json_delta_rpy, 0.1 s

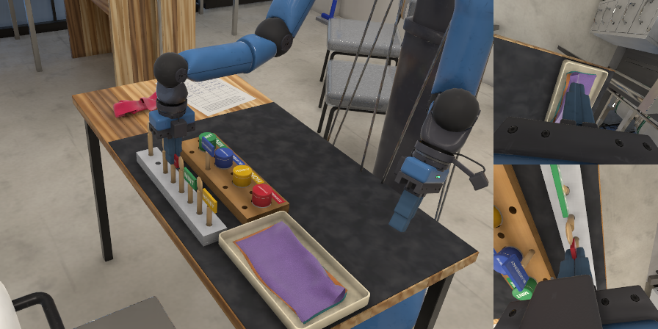R 607 -131 104, 0 0 -100, 100 -5 0, 5. L 412 384 188, 40 6 -91, 90 12 41, 0. Base. Camera 1084 809 790, -50 -67 -56, -82 57 6

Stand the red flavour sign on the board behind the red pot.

{"right": {"position": {"x": 0.1, "y": 0.0, "z": 4.5}, "rotation": {"roll": 0.2, "pitch": 0.3, "yaw": 0.2}}}
